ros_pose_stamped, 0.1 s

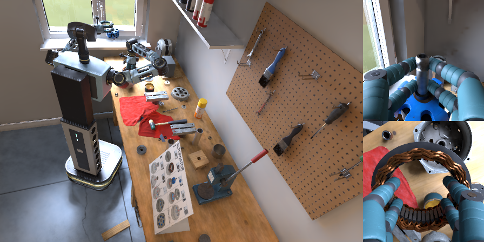R 357 -190 201, 0 0 -100, 98 18 0, 59, tips 18 -40 137, 19 35 138, -19 34 139, -19 -40 138. L 546 61 405, 82 -57 -1, -57 -82 0, 8, tips 18 11 130, 19 -13 131, -19 -14 131, -19 12 130. Base. Camera -1021 -754 1281, 69 4 -72, 25 -95 19
right_pose: {position: {x: 0.3570, y: -0.1897, z: 0.2014}, orientation: {x: -0.642, y: -0.767, z: 0.002, w: 0.000}}
right_gripper: {position: 0.0590}
right_thumb: {thumb_x: 0.0178, thumb_y: -0.0402, thumb_z: 0.1375}
right_index: {index_x: 0.0186, index_y: 0.0351, index_z: 0.1385}
right_middle: {middle_x: -0.0186, middle_y: 0.0344, middle_z: 0.1387}
right_ring: {ring_x: -0.0186, ring_y: -0.0403, ring_z: 0.1381}
left_pose: {position: {x: 0.5456, y: 0.0612, z: 0.4054}, orientation: {x: 0.677, y: -0.209, z: 0.673, w: 0.210}}
left_gripper: {position: 0.0082}
left_thumb: {thumb_x: 0.0181, thumb_y: 0.0110, thumb_z: 0.1301}
left_index: {index_x: 0.0186, index_y: -0.0133, index_z: 0.1306}
left_middle: {middle_x: -0.0186, middle_y: -0.0141, middle_z: 0.1307}
left_ring: {ring_x: -0.0186, ring_y: 0.0119, ring_z: 0.1302}
base: {forward: 0.0000, left: 0.0000, turn_left: 0.000}

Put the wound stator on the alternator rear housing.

right_pose: {position: {x: 0.3572, y: -0.1403, z: 0.2018}, orientation: {x: -0.572, y: -0.820, z: -0.002, w: 0.001}}
right_gripper: {position: 0.1117}
right_thumb: {thumb_x: 0.0307, thumb_y: -0.0939, thumb_z: 0.1110}
right_index: {index_x: 0.0186, index_y: 0.1040, index_z: 0.1025}
right_middle: {middle_x: -0.0186, middle_y: 0.1036, middle_z: 0.1027}
right_ring: {ring_x: -0.0186, ring_y: -0.1035, ring_z: 0.1019}
left_pose: {position: {x: 0.5430, y: 0.0615, z: 0.4102}, orientation: {x: 0.674, y: -0.209, z: 0.676, w: 0.212}}
left_gripper: {position: 0.0000}
left_thumb: {thumb_x: 0.0186, thumb_y: -0.0110, thumb_z: 0.1179}
left_index: {index_x: 0.0186, index_y: 0.0220, index_z: 0.1080}
left_middle: {middle_x: -0.0186, middle_y: 0.0216, middle_z: 0.1079}
left_ring: {ring_x: -0.0186, ring_y: -0.0210, ring_z: 0.1085}
